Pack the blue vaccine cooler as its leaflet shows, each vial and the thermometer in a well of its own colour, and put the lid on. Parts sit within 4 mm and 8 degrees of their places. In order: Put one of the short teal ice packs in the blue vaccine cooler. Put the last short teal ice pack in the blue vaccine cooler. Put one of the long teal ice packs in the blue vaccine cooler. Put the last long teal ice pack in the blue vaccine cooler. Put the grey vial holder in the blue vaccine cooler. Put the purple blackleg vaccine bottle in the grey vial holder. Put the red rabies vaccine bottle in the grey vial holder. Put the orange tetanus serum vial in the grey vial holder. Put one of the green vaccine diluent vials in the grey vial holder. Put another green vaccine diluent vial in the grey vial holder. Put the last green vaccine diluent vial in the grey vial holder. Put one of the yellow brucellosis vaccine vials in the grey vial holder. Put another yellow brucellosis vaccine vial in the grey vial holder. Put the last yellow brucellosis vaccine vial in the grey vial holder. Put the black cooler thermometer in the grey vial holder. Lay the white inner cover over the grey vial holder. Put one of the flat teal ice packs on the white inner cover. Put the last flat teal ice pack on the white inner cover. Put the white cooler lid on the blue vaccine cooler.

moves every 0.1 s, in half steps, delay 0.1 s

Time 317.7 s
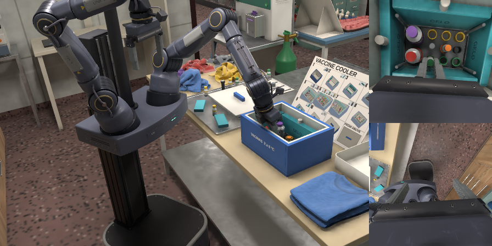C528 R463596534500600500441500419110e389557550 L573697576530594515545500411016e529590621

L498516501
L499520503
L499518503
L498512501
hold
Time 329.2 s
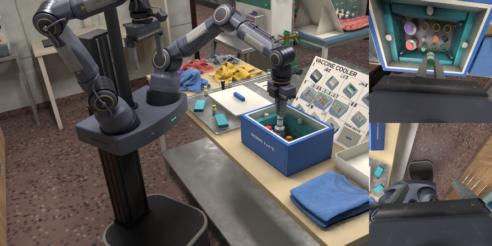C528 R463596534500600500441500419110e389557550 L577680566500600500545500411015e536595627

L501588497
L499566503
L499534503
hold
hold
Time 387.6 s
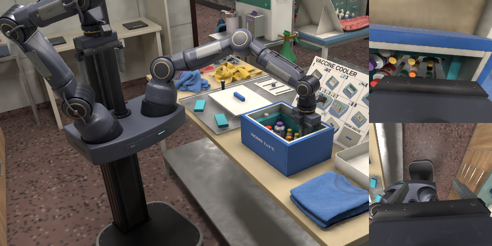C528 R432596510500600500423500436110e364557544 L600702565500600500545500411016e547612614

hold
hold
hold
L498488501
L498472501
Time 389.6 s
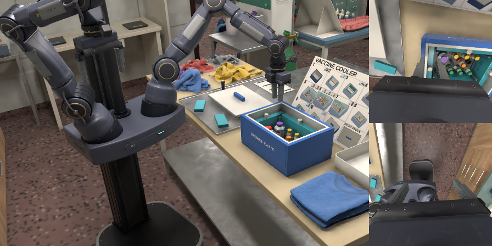C528 R432596510500600500423500436110e364557544 L581676616500600500545500411027e522576650

L458508607
L458510607500500500505
L458510607
L457508605
L457508605
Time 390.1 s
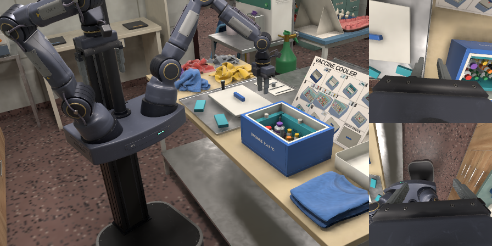C528 R432596510500600500423500436110e365557544 L570679644500600499545499411033e510570657

L459510604500500500504
L459510604e476498524
L459508604e477500526
L456508607e479502527
L457510605e483506525
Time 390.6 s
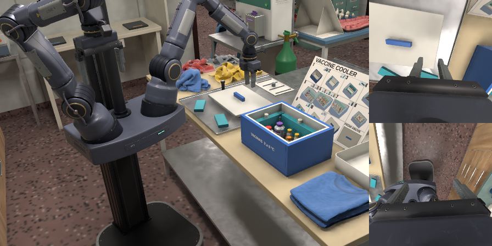C528 R432596510500600500423500436110e364557544 L560682671500600499545499411037e504569663

L459510604e486510528
L459510604e486514533
L460510606
L459510604e496518530
L456510607e504520524
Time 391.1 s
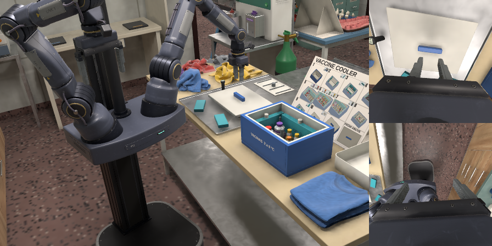C528 R432596510500600500423500436110e365557544 L550685699500600499545499411037e501573671

L458510602e509522525
L457512605e508530532
L459514604e508536536
L459520604e506544541
L464526591e509546540
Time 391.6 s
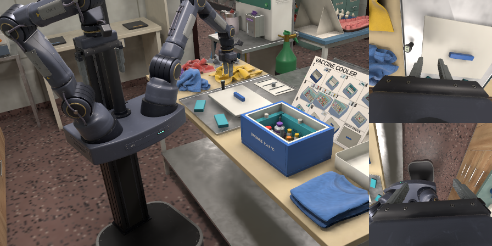C528 R432596510500600500423500436110e364557544 L539689729500600499545499411037e503582680

L472536570
L484532538
L492516517
L497502503
hold
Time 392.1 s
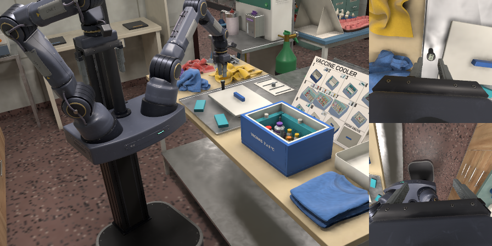C528 R432596510500600500423500436110e364557544 L535695739500600499545499411037e504589686

hold
hold
hold
L500498496
hold
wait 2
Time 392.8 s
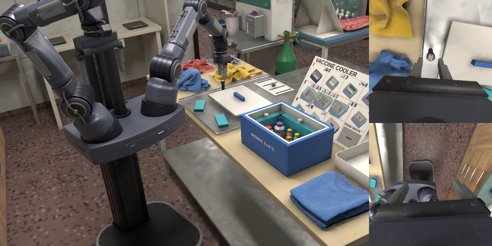C528 R432596510500600500423500436110e364557544 L535695739500600499545499411037e504589686

L497514499
L497532497
L498538496
L499532498
L499524498502500499500
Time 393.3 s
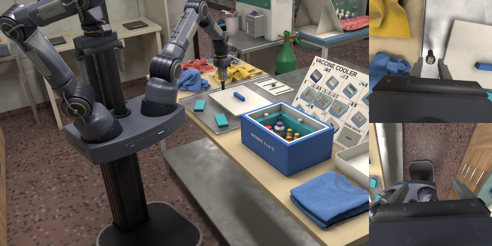C528 R432596510500600500423500436110e364557544 L535703739500600499545499411037e505592688

L497520499
L497512499
hold
hold
L499498498500500500464
hold
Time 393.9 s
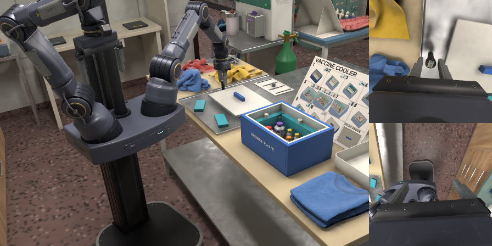C528 R432596510500600500423500436110e364557544 L535705739500600500545500411037e505594689

hold
hold
hold
hold
L498472501
L499442498
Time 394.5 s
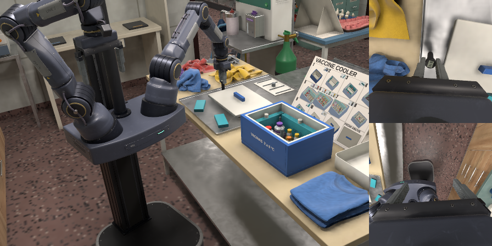C528 R432596510500600500423500436110e364557544 L535705739500600500545500411024e505593688

L500412491
L505398478
L513400455
L520416432
L526440411
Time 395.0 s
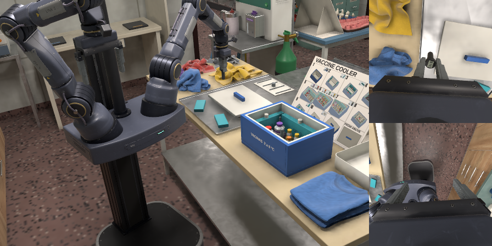C528 R432596510500600500423500436110e364557544 L537681730500600500545500411024e503577676

L531456398
L533476393
L533484393
L534488390
L534488390
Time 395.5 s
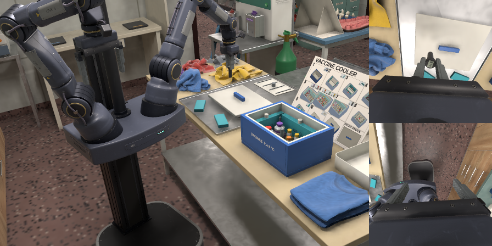C528 R432596510500600500423500436110e364557544 L546674703500600500545500411024e501567661

L535490388
L534490390
L534490390
L533488389
L533488393
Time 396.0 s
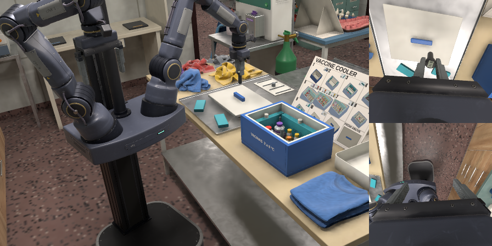C528 R432596510500600500423500436110e364557544 L555672674500600500545500411024e500562652

L534490390e501500493
L533490393
L534490390
L534488390
L533490389
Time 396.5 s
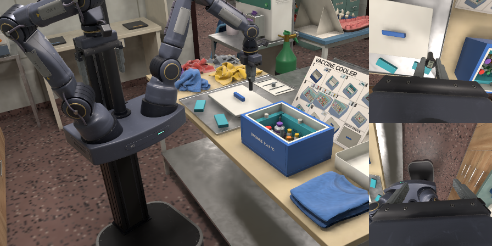C528 R432596510500600500423500436110e364557544 L563669648500600500545500411024e502563650

L532490391
L535490392
L535490392
L532490391
L533488389e552528479
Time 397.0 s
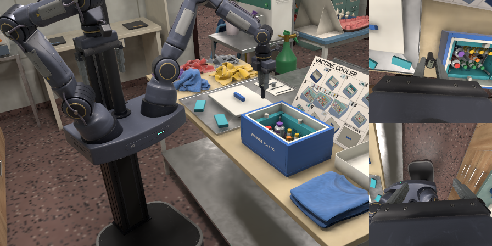C528 R432596510500600500423500436110e364557544 L573667616500600500545500411024e513568646

L533488393
L533490393
L533490393
L534490390
L531494394
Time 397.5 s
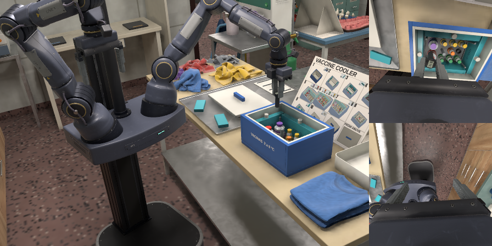C528 R432596510500600500423500436110e364557544 L582665591500600500545500411024e527577635

L532504391
L531518398e547558430
L527546409e545566434
L522572427e539566441
L513594455e533560457
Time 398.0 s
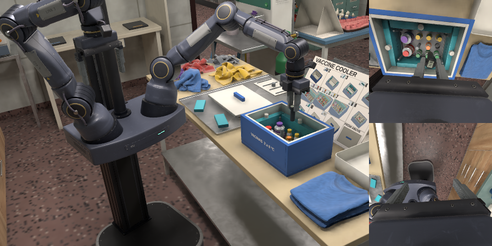C528 R432596510500600500423500436110e364557544 L590671564500600500545500411024e538592617

L505600482e526552475
L501588497e521544488
L498564501
L498534501
hold
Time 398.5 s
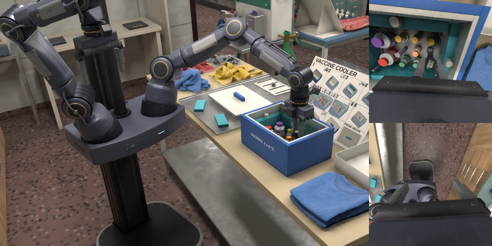C528 R432596510500600500423500436110e364557544 L591693560500600500545500411024e543602613

L499498503
hold
hold
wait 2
L497498503
hold
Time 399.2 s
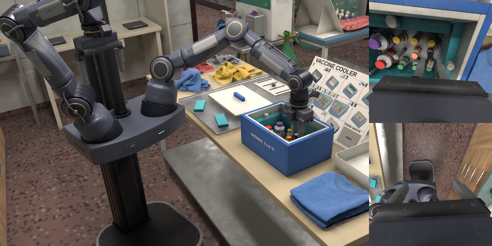C528 R432596510500600500423500436110e364557544 L591693560500600500545500411024e543601613

hold
hold
L498504501
L498510501
L498512501
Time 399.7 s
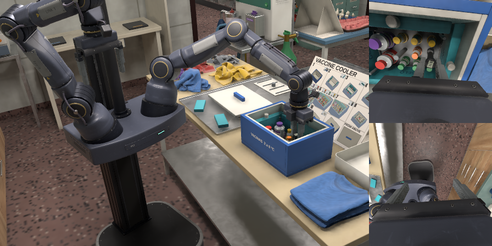C528 R432596510500600500423500436110e364557544 L591695560500600500545500411024e543602613

L498512501
L498514501
L498516501
L498518501
L498518501
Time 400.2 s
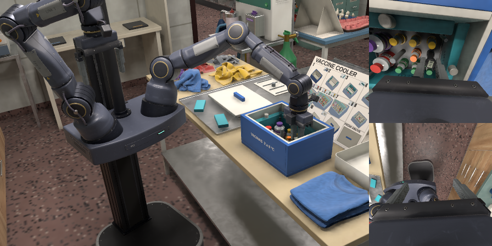C528 R432596510500600500423500436110e364557544 L591699560500600500545500411024e544604612

hold
L498502501
hold
hold
L498498501500500500515
L498498501500500500509
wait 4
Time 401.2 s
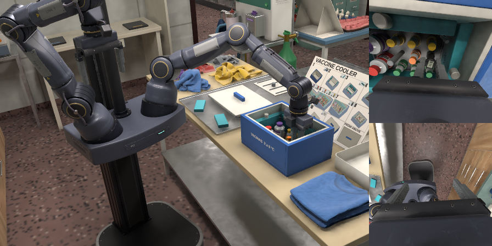C528 R432596510500600500423500436110e364557544 L591700561500600500545500411024e545605612

hold
hold
L498488501
L498472501
L496448502
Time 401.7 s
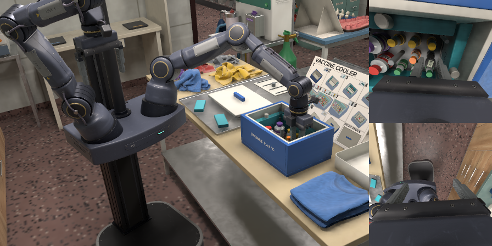C528 R432596510500600500423500436110e364557544 L591698561500600500545500411033e544604612

L497426503
L500412515
L500406535501498497500e478452534
L503420565503496497500
L504444592503496497500
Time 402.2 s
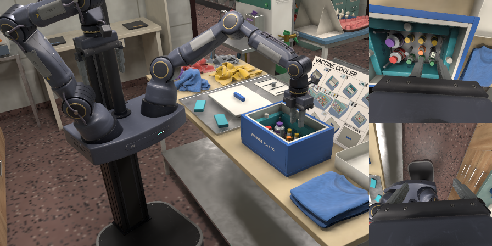C528 R432596510500600500423500437110e364557544 L592678568502600501546500411033e539592620

L507472607503496497500
L507494613504496494500
L508506615504496494500
L507512613504496494500
L506514616504496494500
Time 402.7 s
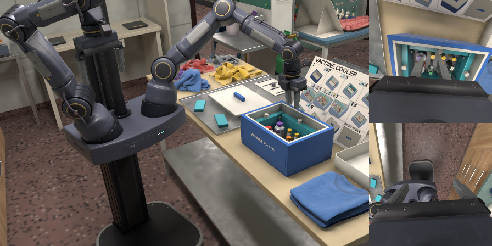C528 R432596510500600500423500436110e364557544 L594676596507600504549500413033e532583635

L505512614502496495500
L507512613503496497503e485492549
L507514613505496496500e486496546
L508514615504496494500
L506514616504496494500
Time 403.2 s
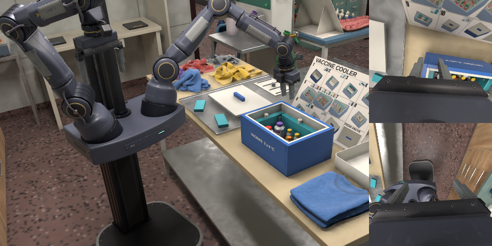C528 R432596510500600500423500436110e364557544 L597680629512599507552500415036e528581647

L507512613504496494500
L506512611504496494500
L506512616504496494503
L505512614504496494500
L506512611504496494500
